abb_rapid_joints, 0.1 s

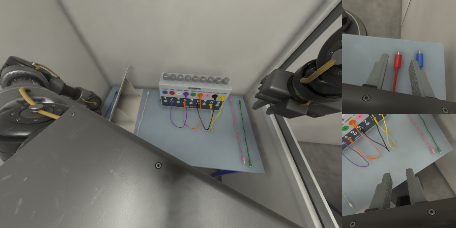R joints 141 16 -99 137 -68 20 33, 389 -108 1352, 34 0 -94, 0 -100 0, 25. L joints 59 77 -124 95 -59 6 119, 85 560 900, -59 -13 -80, -24 97 2, 36. Torso joints 927. Base. Head 28 58. Camera 112 33 1608, 46 25 -85, 47 -88 0
T_ROB_R: MoveAbsJ [141.1,16.3,-99.0,137.3,-67.5,19.9,32.8], vmax, fine, tool0;
T_ROB_R: g_MoveTo 24.7;
T_ROB_L: MoveAbsJ [58.6,77.1,-123.7,95.2,-58.9,5.9,119.4], vmax, fine, tool0;
T_ROB_L: g_MoveTo 35.7;
Set_torso [927.4];
Set_base [0.0,0.0,0.0];
Set_head [28.0,58.3];

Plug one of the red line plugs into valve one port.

T_ROB_R: MoveAbsJ [140.9,16.3,-99.2,137.1,-67.6,19.8,32.5], vmax, fine, tool0;
T_ROB_L: MoveAbsJ [57.3,78.6,-123.0,94.4,-54.8,7.4,120.2], vmax, fine, tool0;
Set_head [28.0,58.1];
